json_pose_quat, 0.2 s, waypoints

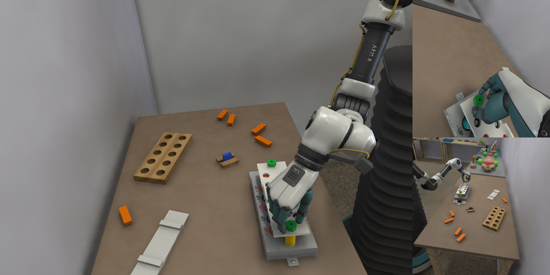R 520 -374 96, 0 0 -100, 79 -61 0, 17, tips 16 24 125, 15 70 125, 6 44 74, -10 40 66, -22 39 59. Base. Camera 1037 -339 667, -77 -32 -55, -31 94 -10
{"arm": {"position": [0.520, -0.374, 0.096], "rotation": [0.001, -0.897, -0.442, 0.001], "gripper": 0.017, "thumb": [0.016, 0.024, 0.125], "index": [0.015, 0.070, 0.125], "middle": [0.006, 0.044, 0.074], "ring": [-0.010, 0.040, 0.066], "little": [-0.022, 0.039, 0.059]}, "base": [0.000, 0.000, 0.000]}

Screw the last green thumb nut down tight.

{"arm": {"position": [0.520, -0.375, 0.096], "rotation": [0.002, -0.766, -0.643, 0.001], "gripper": 0.011, "thumb": [0.016, 0.029, 0.125], "index": [0.015, 0.066, 0.125], "middle": [0.006, 0.044, 0.073], "little": [-0.021, 0.039, 0.058]}}
